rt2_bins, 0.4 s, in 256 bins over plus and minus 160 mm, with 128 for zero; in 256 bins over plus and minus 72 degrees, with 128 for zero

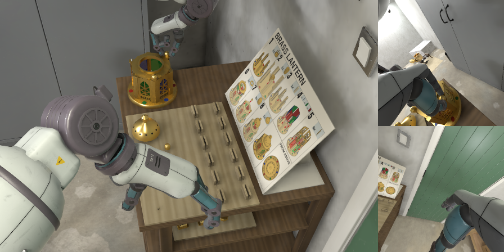R 492 -488 428, 0 -1 -100, 90 -44 0, 119, tips 21 -14 152, 30 130 154, 6 130 155. L 707 252 141, 0 0 -100, 90 -43 0, 5, tips 22 -40 153, 24 -75 154, 9 -56 78. Base. Camera 382 -878 1109, 22 62 -75, 95 -32 2

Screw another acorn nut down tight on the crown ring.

0 128 128 128 128 128 128 0 128 128 128 128 128 128 128 128 128 128 129 130 128 128 158 240 128 130 128 128 126 128 128 128 128 128 128 128
